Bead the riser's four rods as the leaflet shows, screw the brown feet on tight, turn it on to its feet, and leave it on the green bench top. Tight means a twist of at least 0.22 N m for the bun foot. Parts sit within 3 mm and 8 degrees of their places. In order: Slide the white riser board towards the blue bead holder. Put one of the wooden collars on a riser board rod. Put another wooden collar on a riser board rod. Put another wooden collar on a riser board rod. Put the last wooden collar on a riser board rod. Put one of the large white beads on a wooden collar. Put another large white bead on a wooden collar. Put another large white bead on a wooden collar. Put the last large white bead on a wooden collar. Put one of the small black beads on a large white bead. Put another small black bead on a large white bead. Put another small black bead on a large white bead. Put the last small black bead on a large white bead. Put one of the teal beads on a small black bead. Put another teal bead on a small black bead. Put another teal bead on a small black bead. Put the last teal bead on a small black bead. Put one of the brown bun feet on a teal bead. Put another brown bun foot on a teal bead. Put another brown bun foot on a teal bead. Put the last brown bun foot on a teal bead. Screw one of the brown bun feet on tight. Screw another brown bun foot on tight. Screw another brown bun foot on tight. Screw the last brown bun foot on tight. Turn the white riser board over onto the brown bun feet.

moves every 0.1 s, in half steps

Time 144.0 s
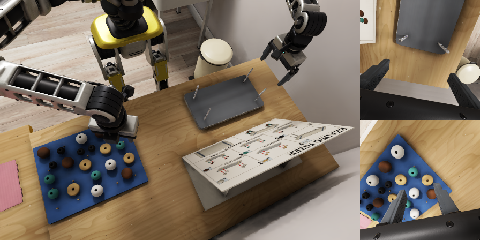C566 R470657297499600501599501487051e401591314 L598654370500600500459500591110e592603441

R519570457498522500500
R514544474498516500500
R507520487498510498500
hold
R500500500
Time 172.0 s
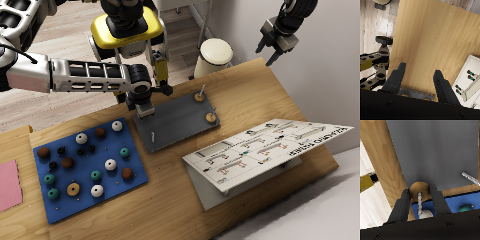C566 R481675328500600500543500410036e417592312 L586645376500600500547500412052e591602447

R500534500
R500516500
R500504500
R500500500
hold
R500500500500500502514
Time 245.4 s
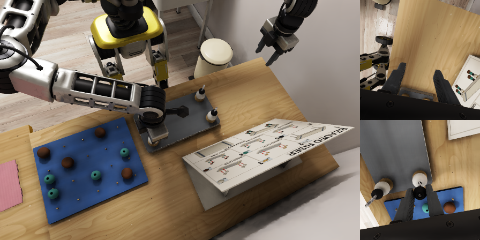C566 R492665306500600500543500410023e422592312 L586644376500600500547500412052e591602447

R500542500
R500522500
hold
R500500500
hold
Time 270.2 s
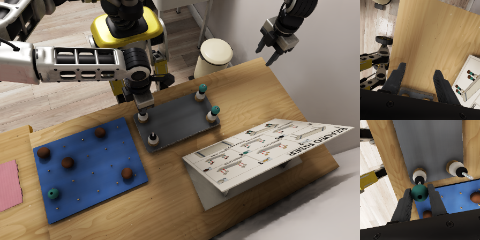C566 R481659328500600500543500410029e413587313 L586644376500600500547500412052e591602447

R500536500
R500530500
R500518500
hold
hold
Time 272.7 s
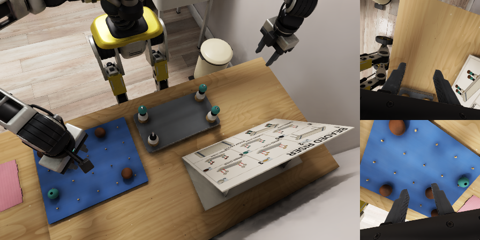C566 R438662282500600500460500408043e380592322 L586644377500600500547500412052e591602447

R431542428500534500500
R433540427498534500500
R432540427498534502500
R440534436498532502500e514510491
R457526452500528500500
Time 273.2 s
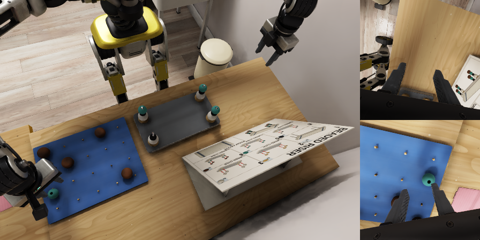C566 R420672264500600500433500425043e381597321 L586645376500600500547500412052e591602447

R476514470498518500500
R490506488498508500500
hold
hold
hold
R500500500
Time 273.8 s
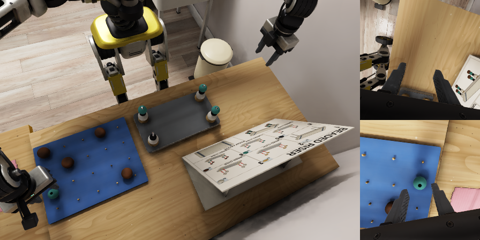C566 R418673261500600500429500430043e382598321 L586644376500600500547500412052e591602447

R500506500
R500514500
R500528500
R502542500
R502544500
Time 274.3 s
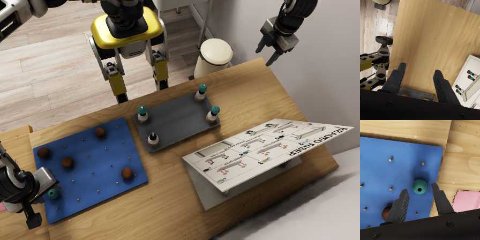C566 R418679261500600500429500430043e383601320 L586644377500600500547500412052e591602447

R500532500
R500518500
hold
hold
R500500500500500500481
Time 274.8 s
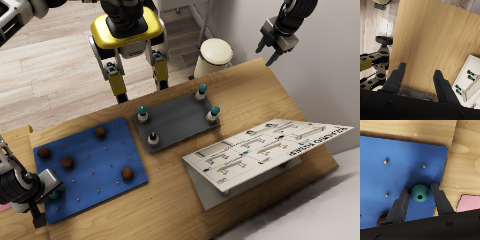C566 R418684261500600500429500430043e384603319 L586645376500600500547500412052e591602447

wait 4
R500500500500500500495
hold
hold
R500476500
R504452501500498500500
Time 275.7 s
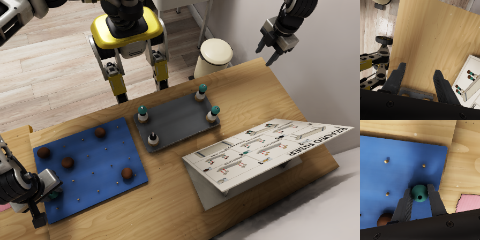C566 R418682261500600500429500430028e384602320 L586645376500600500547500412052e591602447

R516428510500486500500
R534420523502474502500
R559436539502466502500
R584462550500460500500e513476495
R593478556500456500500e522480490
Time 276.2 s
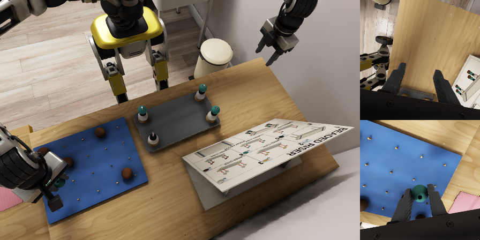C566 R431666269499600499449499414028e383594320 L586644376500600500547500412052e591602447

R592482558502456500500e529484488
R592482558502458498500
R593482556500458498500
R592482558500456500500
R592480558502456500500
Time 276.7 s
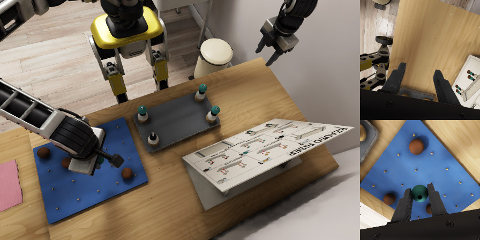C566 R456660285500600499489499401028e393591316 L586645376500600500547500412052e591601447

R593482556502458500500e564484485
R593482556500458498500e568482488
R592482558500456498500
R589482555500458500500
R570486545500464500500
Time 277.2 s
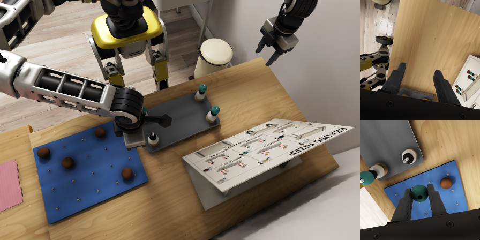C566 R482655301499600500530500404028e412587313 L586644377500600500547500412052e591602447

R551490531500470500500
R525496515500482498500
R507498504
hold
hold
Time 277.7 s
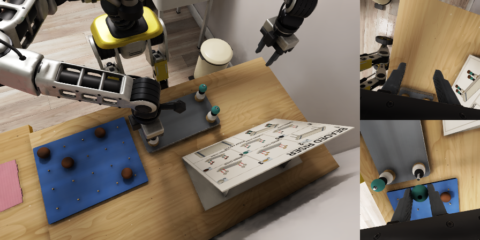C566 R489654305500600500543500410028e418587313 L586644376500600500547500412052e591602447

R509506504
R519512508
R517518508
R509522504
R504528503
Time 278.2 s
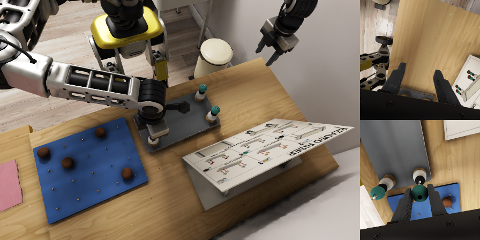C566 R492658306500600500543500410028e421589313 L586645377500600500547500412052e591602447

R500534500
R500536500
R500530500
R500518500
hold
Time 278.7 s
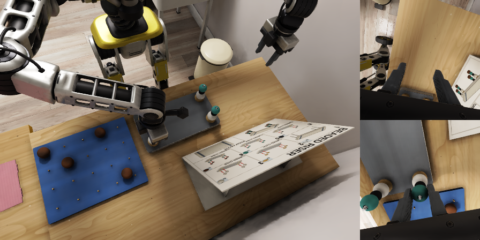C566 R492666306500600500543500410028e422593312 L586645376500600500547500412052e591602447

hold
hold
R500500500502500500515
hold
R500498500
R500498500
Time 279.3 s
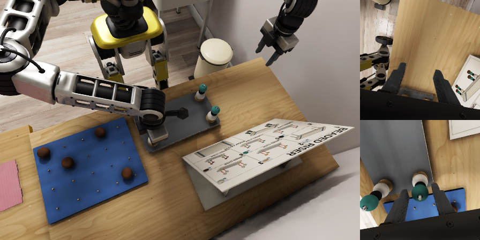C566 R492666306500600501543501410043e422593312 L586645376500600500547500412052e591602447

R500490500
R500476500
R495460493
R488452481
R475470464500500500505
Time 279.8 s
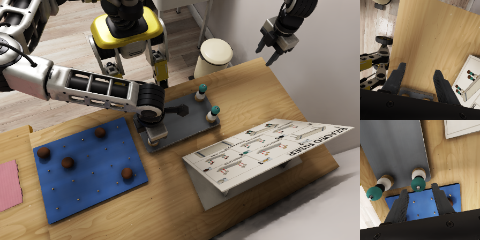C566 R491658304500600500543500410043e420589312 L586645377500600500547500412052e591602447

R464508448e476502499
R456536438
R453548433
R453552433
R453552433
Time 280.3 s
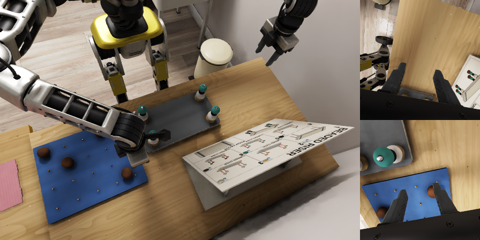C566 R479666288500600501543501410048e413594312 L586644376500600500547500412052e591602447

R459544442498502500500
R470532459
R483518476
R494508491
R500502498500500502500
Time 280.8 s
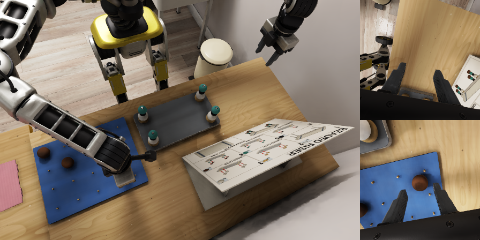C566 R472674278500600500542500409048e411599312 L586645376500600500547500412052e591602447

hold
hold
R500510502
R500522502
R500536500
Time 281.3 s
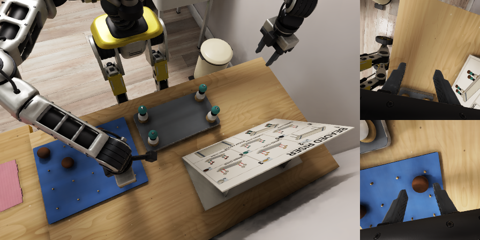C566 R472676278499600500542500409048e412600312 L586644377500600500547500412052e591602447

R500546500
R500542502
R500526500
R500512500
hold
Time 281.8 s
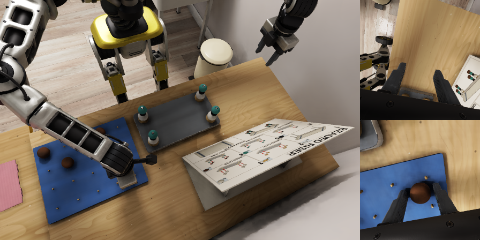C566 R472685278499600500542500409048e413605312 L586644376500600500547500412052e591602447

R500500500
R500500500500500498480
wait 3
R500500500500500500493
hold
hold
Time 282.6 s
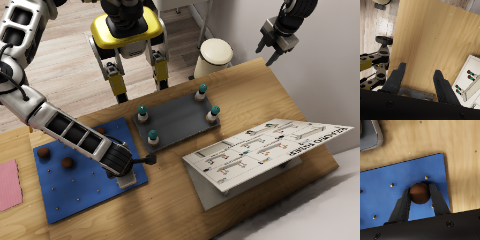C566 R472685278500600500542500409035e413605312 L586645376500600500547500412052e591602447

R500480500
R502456500
R507428506500494500500e494460501
R515412515500486502500e498452502
R530414535500480502500e504454503
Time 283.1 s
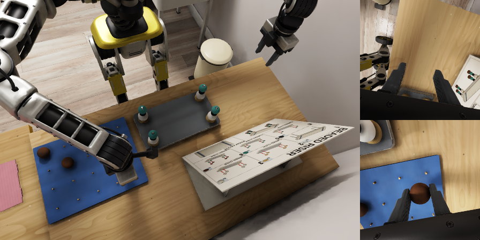C566 R474670280500600500547500412035e412597312 L586644376500600500547500412052e591602447

R544430552500478500500e514460503
R556448565502478500500
R563458570502478500500
R565464573500478500500
R564466575500478500500
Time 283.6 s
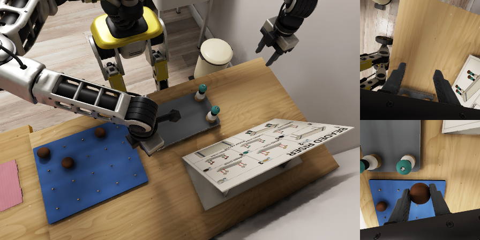C566 R489656297500600500564500424035e419589313 L586645376500600500547500412052e591602447

R564468575500476500500
R564472575500476500500
R566478575502478500500
R568486577502478498500
R568496577500478498500
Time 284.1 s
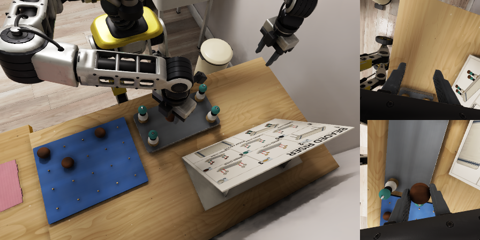C566 R507649318499600500580501440035e436586315 L586645376500600500547500412052e591602447

R568504577500478500500e572496525
R566512577500478500500
R566516577500478500500
R566518577500476498500
R564518575500476498500
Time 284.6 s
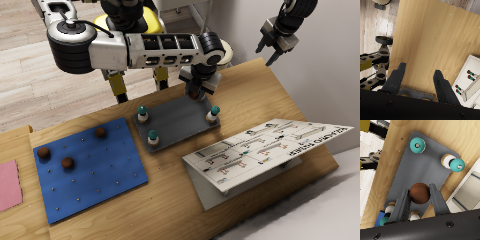C566 R525652340499600500591501458035e456587324 L586644376500600500547500412052e591602447

R551514560500480498500
R535510540500484500500
R518504520
hold
R500500498500500498500
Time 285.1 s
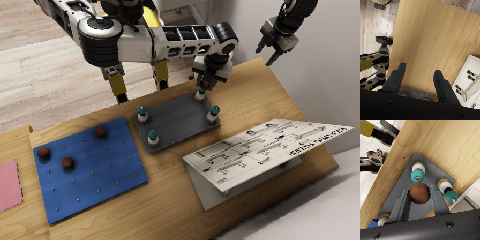C566 R534654349499600500595501469035e465590330 L586645376500600500547500412052e591602447

R498500498
hold
R500500502
R503504513
R506510522
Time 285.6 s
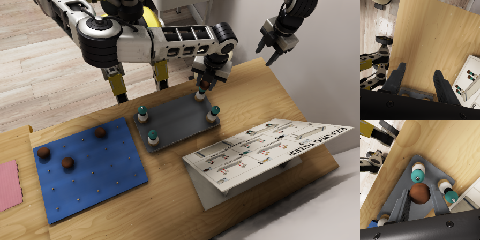C566 R534655350500600500595500469035e465590330 L586644376500600500547500412052e591602447

R506514520
R503516515
R501516506
R500516502
R500510500
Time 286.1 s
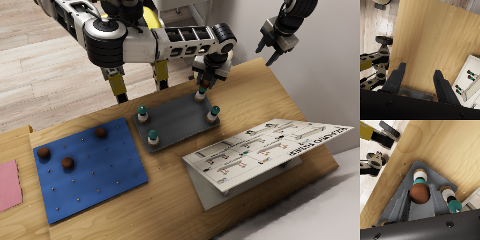C566 R535659353500600500595500469035e467592331 L586645376500600500547500412052e591602447

hold
hold
R500502500500542500500
R500502500500584500500
R500502500500600500500
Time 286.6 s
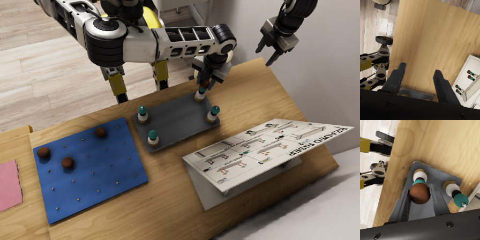C566 R535659353500600500581500442035e467591331 L586645377500600500547500412052e591602447

R500502500500602500500
R500502500500600500500e503486505
R500502500500600500500
R500502500500600500500
R500502500500600500500
